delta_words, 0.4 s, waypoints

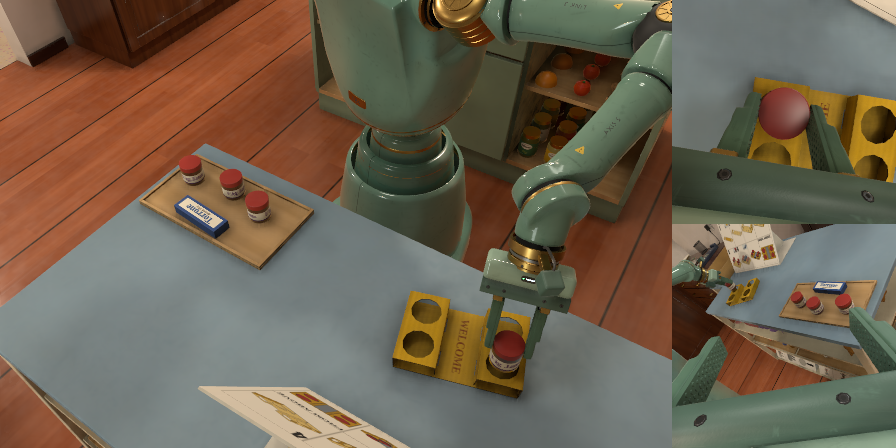R -290 474 1118, 21 34 -92, -93 36 -8, 110. L 208 705 414, -17 88 -45, -94 -1 35, 41. Base. Camera 1568, -3 74 67, 100 4 0

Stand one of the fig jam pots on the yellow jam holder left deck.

R right 0 L left 1 down 24 close 11 B500500500
